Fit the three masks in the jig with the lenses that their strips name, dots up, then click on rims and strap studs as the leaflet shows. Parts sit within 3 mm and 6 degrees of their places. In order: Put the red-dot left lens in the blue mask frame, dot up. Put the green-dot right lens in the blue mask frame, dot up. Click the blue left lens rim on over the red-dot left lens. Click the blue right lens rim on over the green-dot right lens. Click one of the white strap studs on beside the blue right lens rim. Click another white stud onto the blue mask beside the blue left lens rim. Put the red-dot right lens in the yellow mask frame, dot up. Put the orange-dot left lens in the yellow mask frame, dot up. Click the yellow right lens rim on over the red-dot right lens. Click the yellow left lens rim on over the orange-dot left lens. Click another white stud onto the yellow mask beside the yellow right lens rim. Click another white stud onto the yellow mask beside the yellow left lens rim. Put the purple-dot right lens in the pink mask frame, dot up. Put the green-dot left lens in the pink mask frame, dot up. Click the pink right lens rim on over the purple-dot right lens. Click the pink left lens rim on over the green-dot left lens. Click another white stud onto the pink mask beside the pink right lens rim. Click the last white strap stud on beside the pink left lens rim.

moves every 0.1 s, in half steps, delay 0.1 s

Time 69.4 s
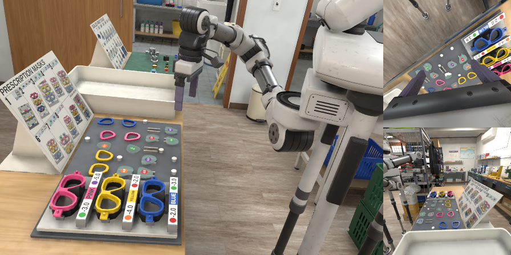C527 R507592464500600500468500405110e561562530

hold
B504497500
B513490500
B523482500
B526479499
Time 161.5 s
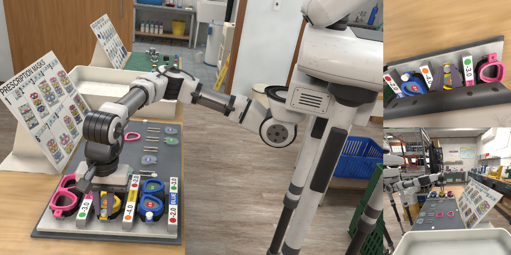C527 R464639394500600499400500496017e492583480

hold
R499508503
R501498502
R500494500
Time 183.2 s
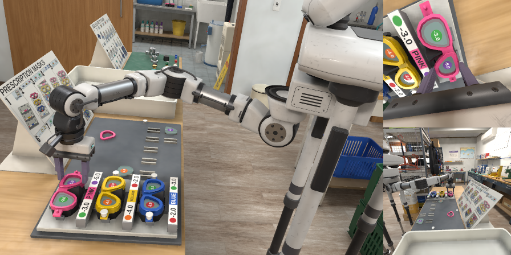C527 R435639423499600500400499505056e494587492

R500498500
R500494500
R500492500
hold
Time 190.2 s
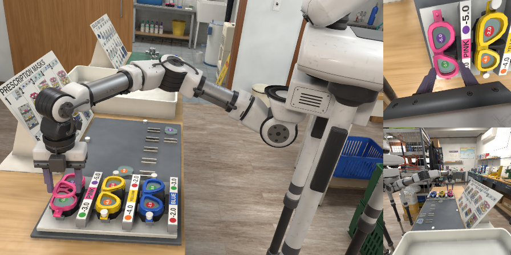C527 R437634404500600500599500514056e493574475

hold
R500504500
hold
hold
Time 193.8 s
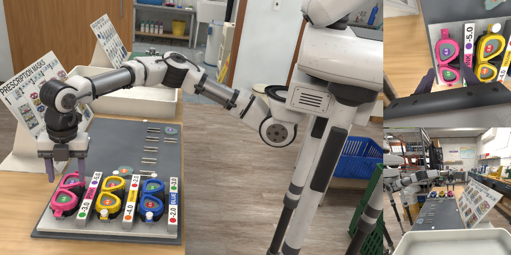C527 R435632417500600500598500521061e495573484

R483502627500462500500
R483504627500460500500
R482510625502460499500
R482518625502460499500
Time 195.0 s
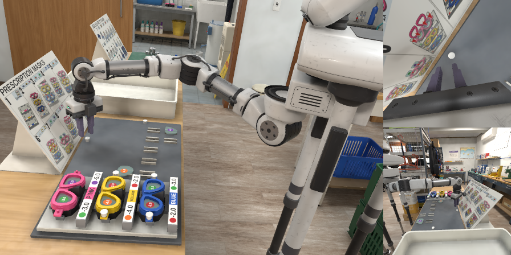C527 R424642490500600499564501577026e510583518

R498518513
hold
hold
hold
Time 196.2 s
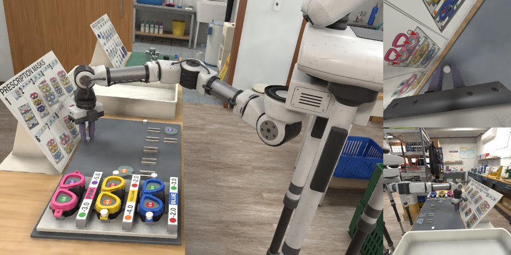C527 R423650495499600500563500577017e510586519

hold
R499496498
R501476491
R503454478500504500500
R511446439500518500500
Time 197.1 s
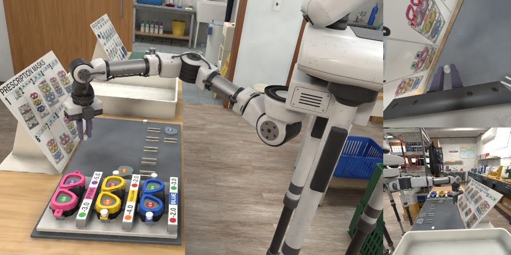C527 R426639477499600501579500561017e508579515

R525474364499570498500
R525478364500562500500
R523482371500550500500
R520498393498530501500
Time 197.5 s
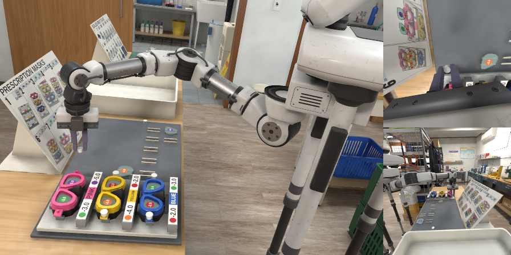C527 R431634450499600501598500518017e503573504

R515512421
R508518457
R503514484500502500500
hold
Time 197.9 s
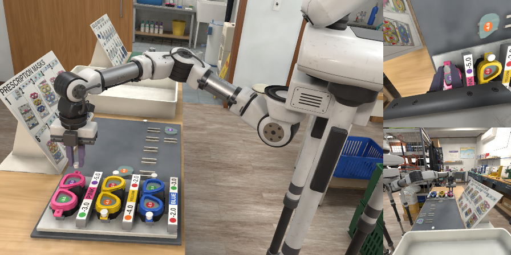C527 R435635433499600500600501505017e499573496

R499502503500500500500
hold
hold
R500500500
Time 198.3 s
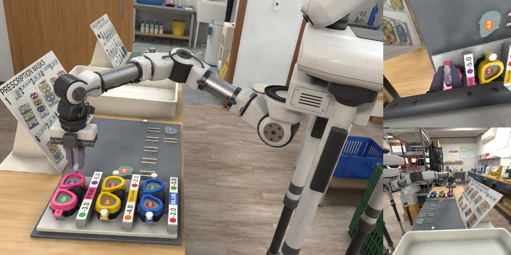C527 R435636433499600500600501504017e499573496

R500502500
R499508503
R499514503
R499518503
R500520500
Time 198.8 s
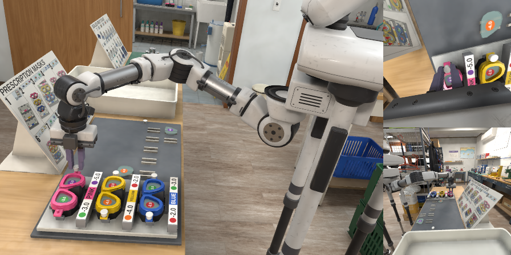C527 R434637433499600500600501504017e499574496

R499522498
R501520497
R501522496
R499514498
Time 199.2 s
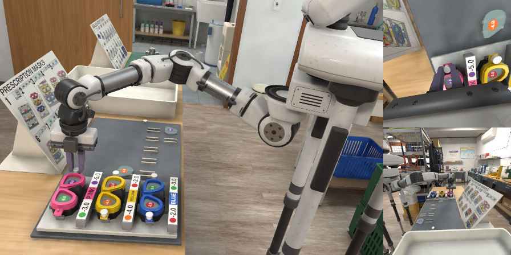C527 R434639433499600500600501504017e499575496

R500502500
R501496502
R501494502
R500492500
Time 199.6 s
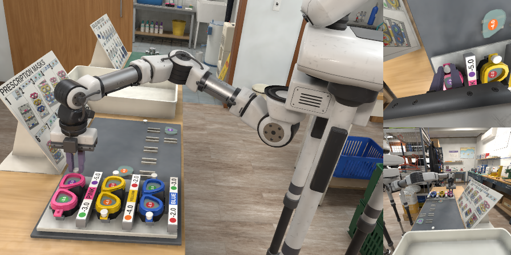C527 R434639433499600500600501504017e499574496

hold
hold
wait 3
R501504502
R501508502500500500510
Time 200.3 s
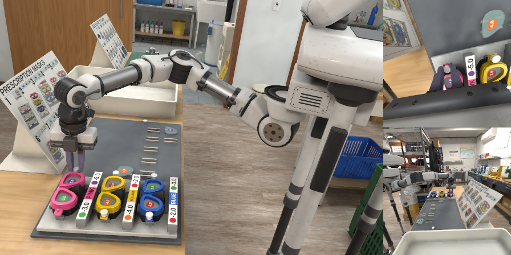C527 R434638433499600500600501504017e499574496

R501508502499500498506
hold
R500502500
R500498500
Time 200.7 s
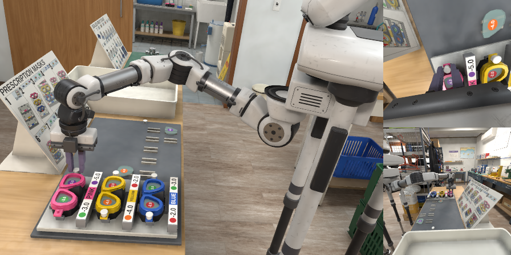C527 R435639433500600500600500504023e499575497

R501482502
R503466509
R515462543
R526472582500500500503
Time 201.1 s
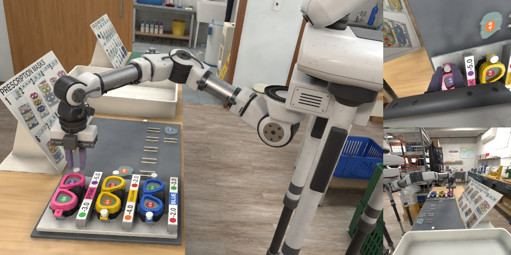C527 R435636434500600500600500504023e499573497

R534488615
R539502624
R540510628500500500500
R540512628
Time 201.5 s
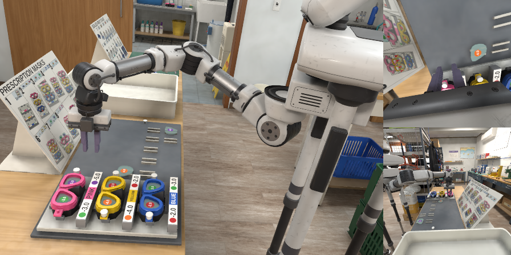C527 R442633457500600500600500504026e514569517

R540512628
R540514628e576512571
R540514628
R540514628
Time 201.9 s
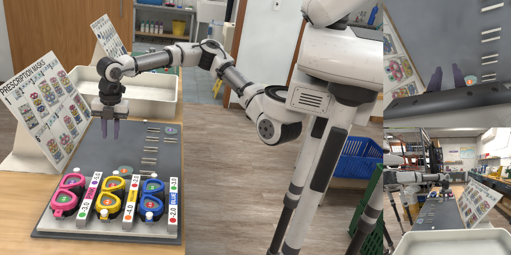C527 R449636480499600500600501505026e525570529

R540514628
R540514628
R540514628
R540514628
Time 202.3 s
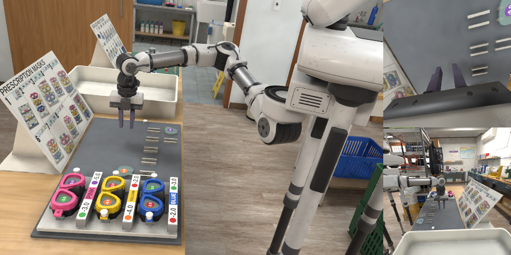C527 R457638506500600500600501505026e541572539

R540514626
R538516620
R532522599
R523528572
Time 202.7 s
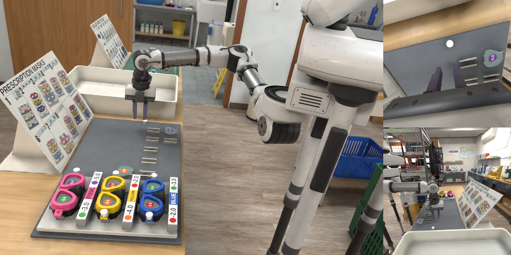C527 R466642534500600499600500505026e556576546

R511526538
R503518514
hold
hold
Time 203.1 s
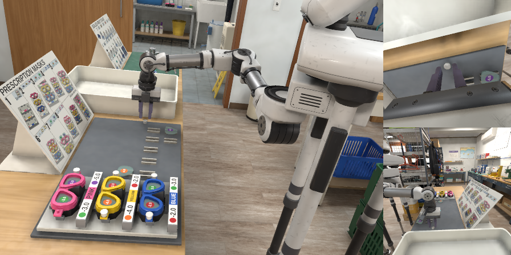C527 R468646541500600500600500505026e558578547

hold
hold
R501510497
R501520497
R502520499
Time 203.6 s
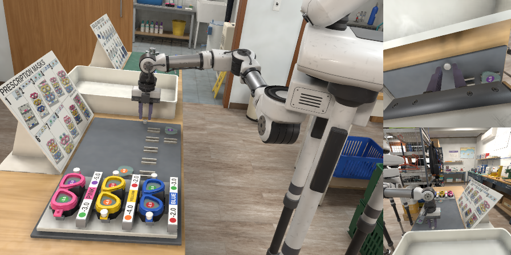C527 R468647541500600500600500505026e558578547

R500512500500500500483
R500506500
hold
hold
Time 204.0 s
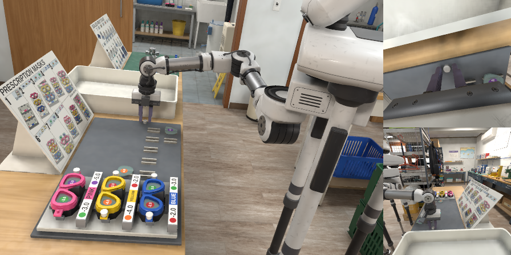C527 R468650541500600500600500505017e558580547

hold
hold
R499496498
R499476492
R495456480
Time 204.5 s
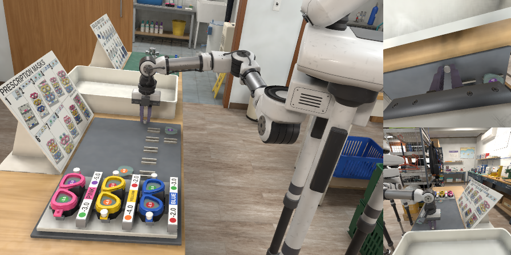C527 R468649541500600500600500505017e558580547

R488454447e487480492
R479464410
R474478382
R471482375
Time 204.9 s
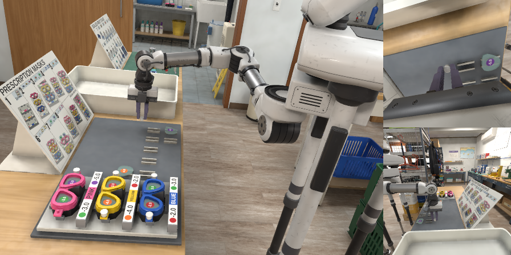C527 R465641528500600500600500505017e555576546

R471486375
R471488375
R473488374
R472486372
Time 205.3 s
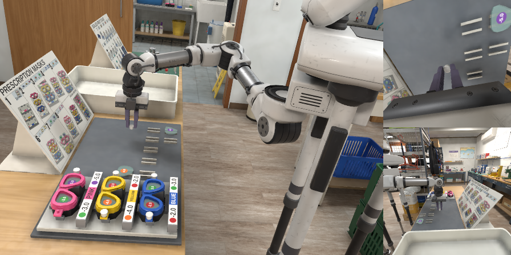C527 R460638502500600500600500505017e543572540

R473486374e425514462
R471488375e422526459
R471490375e423516450
R470486373e425498437
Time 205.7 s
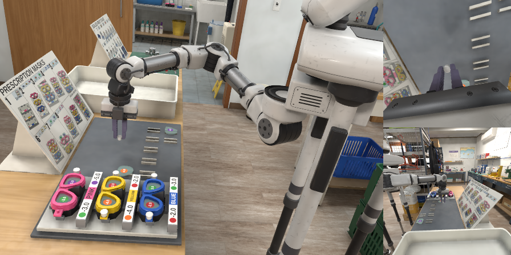C527 R454636477500600500600500505017e528573532

R473486374
R473488374
R473490374
R472492372
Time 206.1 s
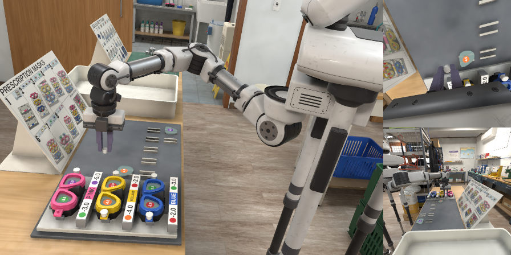C527 R449633451500600500600500505017e513572518

R473496374
R473500374
R473500374
R473500374
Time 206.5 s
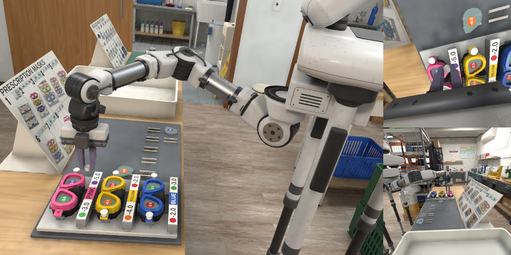C527 R443632425500600500600500505017e501572498

R473500374
R473504380
R478512402
R483518427
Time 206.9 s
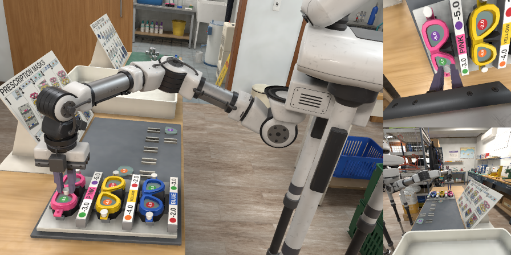C527 R438633400500600500600500505017e493574475

R491518461
R495512487
R500506500
hold
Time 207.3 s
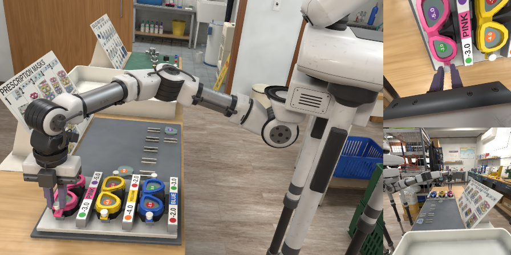C527 R436636393500600500600500505017e491577465

hold
hold
R500504500
R500510500
R500516500
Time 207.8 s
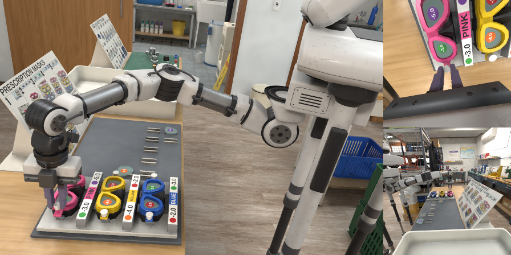C527 R436636393500600500600500505017e491577465

R500518500
R501520502
R499522504
R499522504
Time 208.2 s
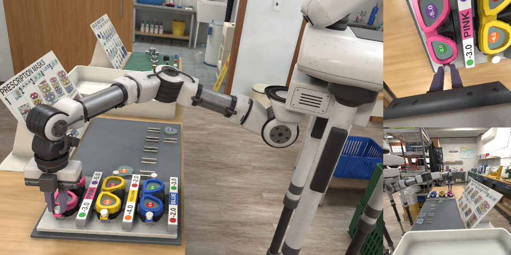C527 R437639393499600499600501505017e491579466

hold
R501510502
R501498502
R500496500
R501494502
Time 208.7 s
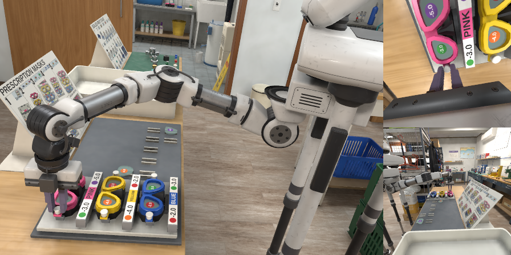C527 R437639393499600499600501505017e491579466

hold
hold
R500498500
hold
hold
